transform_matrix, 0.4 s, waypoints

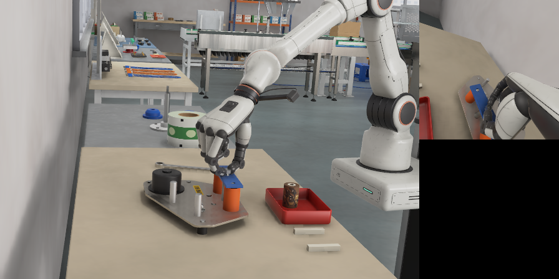R 676 208 937, 3 1 -100, 89 46 3, 3, tips 24 47 154, 26 80 156, 9 64 89, -14 61 80, -31 59 73. Base. Camera 1187 1467 1347, -34 -91 -23, -94 33 6
matrix: -0.459 0.888 0.030 0.676 0.888 0.459 0.013 0.208 -0.003 0.033 -0.999 0.937; gripper: 0.003; thumb: 0.024 0.047 0.154; index: 0.026 0.080 0.156; middle: 0.009 0.064 0.089; ring: -0.014 0.061 0.080; little: -0.031 0.059 0.073
base: 0.000 0.000 0.000

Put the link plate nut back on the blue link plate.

matrix: -0.203 0.979 0.031 0.675 0.979 0.203 0.006 0.207 -0.001 0.031 -1.000 0.936; gripper: 0.000; thumb: 0.025 0.054 0.152; index: 0.027 0.074 0.153; ring: -0.014 0.062 0.079
